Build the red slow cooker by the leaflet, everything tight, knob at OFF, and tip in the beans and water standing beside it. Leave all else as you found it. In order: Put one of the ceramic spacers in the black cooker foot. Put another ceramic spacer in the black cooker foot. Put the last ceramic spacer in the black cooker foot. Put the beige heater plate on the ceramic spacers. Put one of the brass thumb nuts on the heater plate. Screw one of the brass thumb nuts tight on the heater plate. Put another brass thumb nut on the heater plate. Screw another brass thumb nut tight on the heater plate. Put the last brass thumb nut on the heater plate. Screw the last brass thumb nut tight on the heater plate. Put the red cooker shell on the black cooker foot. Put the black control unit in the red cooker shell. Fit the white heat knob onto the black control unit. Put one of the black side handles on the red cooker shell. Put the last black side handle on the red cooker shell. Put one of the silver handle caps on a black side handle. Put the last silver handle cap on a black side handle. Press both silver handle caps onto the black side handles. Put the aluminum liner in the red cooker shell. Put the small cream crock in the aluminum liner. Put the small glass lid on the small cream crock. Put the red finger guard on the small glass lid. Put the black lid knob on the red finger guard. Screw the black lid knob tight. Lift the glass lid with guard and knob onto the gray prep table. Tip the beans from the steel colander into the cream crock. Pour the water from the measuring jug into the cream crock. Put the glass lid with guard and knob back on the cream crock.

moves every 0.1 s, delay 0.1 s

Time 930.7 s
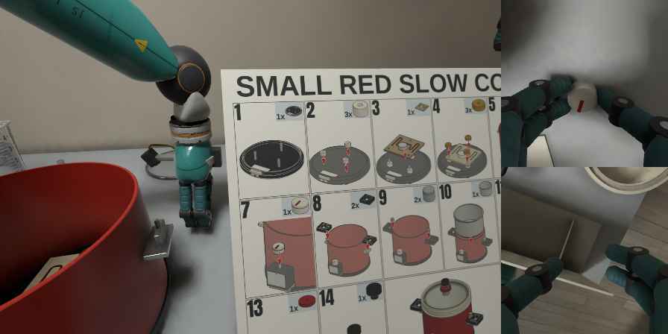C529 R579493321500600500585500552040t500471645i512527647m488528646e624449263 L476564321500600500503500600023t500520646i512480647m488480647e429463281 E492529

Lt500483492i500513495m500514495
Lt500479490i500516493m500516493
Lt500483493i500513495m500514495
Li500514495m500515495
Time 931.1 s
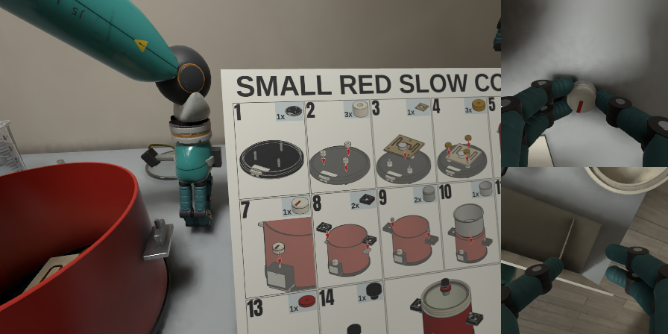C529 R579493321500600500585500552040t500471645i512527647m488528646e624449263 L476564321500600500503500600018t500517644i512482646m488482646e429463281 E492529

Lt500483493
hold
hold
L500495500
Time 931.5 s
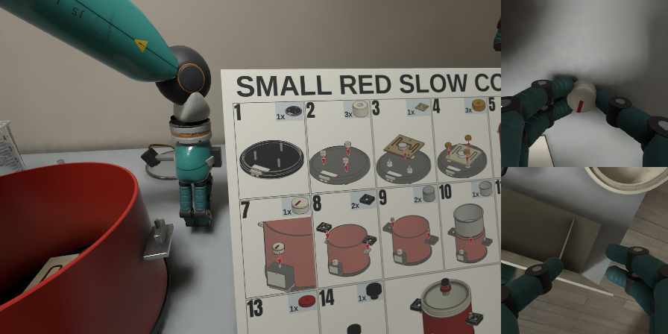C529 R579493321500600500585500552040t500471645i512527647m488528646e624449263 L476564321500600500503500600018t500518644i512482646m488482646e429463281 E492529

L500491501t500484494i500513496m500514495
L498491506m500513495
L496496511
L497500510t500485494i500512496
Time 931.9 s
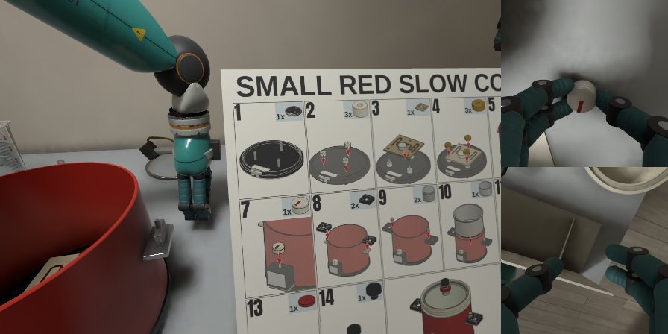C529 R579493321500600500585500552040t500471645i512527647m488528646e624449263 L475561322500600500504500600018t500518645i512482646m488482646e428462281 E492529

L498503506t500486494i500511496m500512496
L499505504t500487495i500510496m500511496
L499506503
L499505503i500510497m500510497
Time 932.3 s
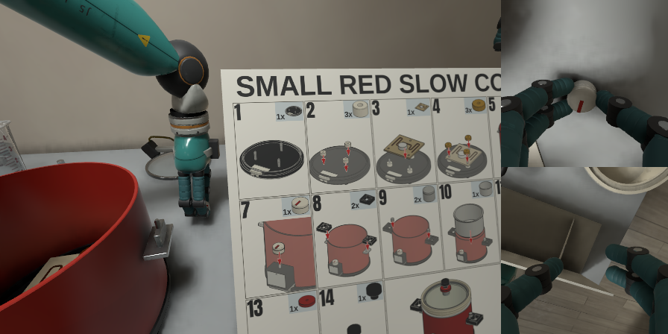C529 R579493321500600500585500552040t500471645i512527647m488528646e624449263 L474562325500600499503501600019t500518645i512482646m488482646e429464281 E492529

L499504503
L500503502
Lt500488495
hold
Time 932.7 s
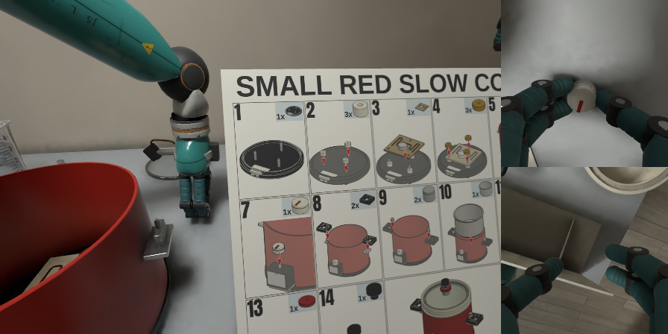C529 R579493321500600500585500552040t500471645i512527647m488528646e624449263 L474564326500600499503501600019t500518645i512482646m488482646e430466281 E492529

hold
Lt500494498i500505498m500505498
Lt500500501i500501500m500501500
Lt500501500i500498500m500498500
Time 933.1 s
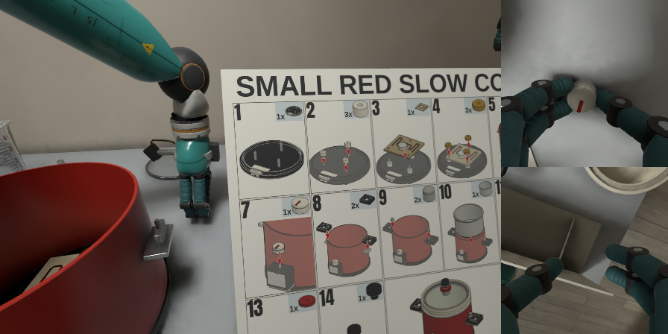C529 R579493321500600500585500552040t500471645i512527647m488528646e624449263 L474564326500600500503500600020t500519645i512482646m488482646e430466281 E492529

Lt500502500i500497500m500497500
Lt500503499i500496500m500496500
Lt500508500i500492500m500492500
Lt500508500
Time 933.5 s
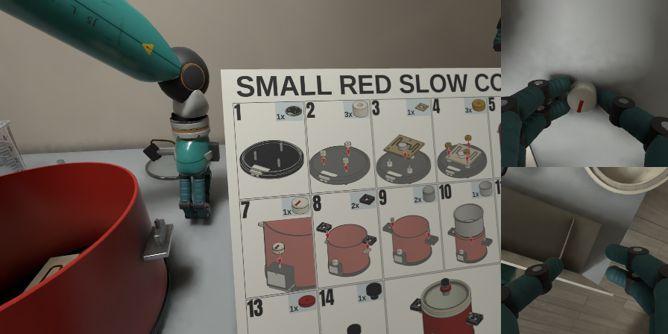C529 R579493321500600500585500552040t500471645i512527647m488528646e624449263 L474564326500600500503500600026t500522645i512478647m488478647e430466281 E492529

hold
hold
hold
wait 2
L500490500
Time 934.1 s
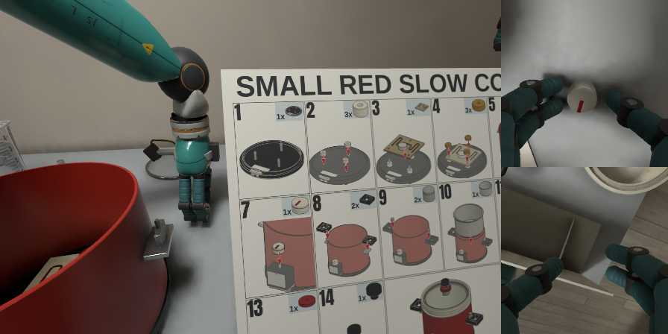C529 R579493321500600500585500552040t500471645i512527647m488528646e624449263 L474564326500600500503500600040t500529645i512472647m488472647e430466281 E492529

L499481500500503500500
L499481501500516500500
L500489499500532500500
L500495500500544499500e497498500
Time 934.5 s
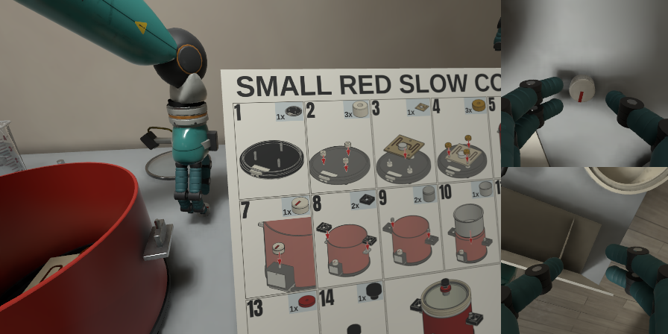C529 R579493321500600500585500552040t500471645i512527647m488528646e624449263 L474558326500600500513500599040t500529645i512472647m488472647e428462281 E492529

L500497500500550500500
L500497500500552500500
L500497499500552500500
L500498499500552499500
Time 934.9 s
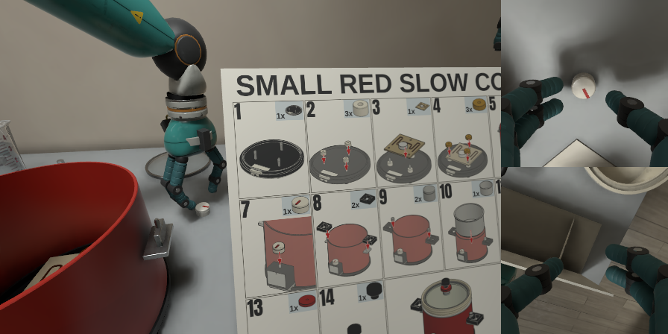C529 R579492321500600500585500552040t500471645i512527647m488528646e624449263 L474556326500600500580500560040t500529645i512472647m488472647e426462280 E492529

L500498500500552499500
L500498501500552500500
L500498500500552500500
L500498499500552500500
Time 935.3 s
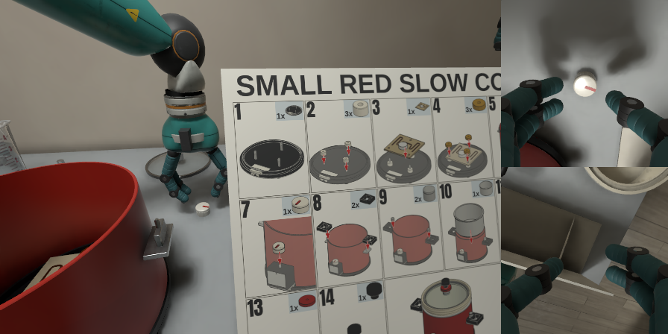C529 R579492321500600500585500552040t500471645i512527647m488528646e624449263 L474555326500600500599500488040t500529645i512472647m488472647e424465280 E492529

L500497500500552500500e498500499
L500497500500552500500
L500497500500553499500
L500498500500553499500
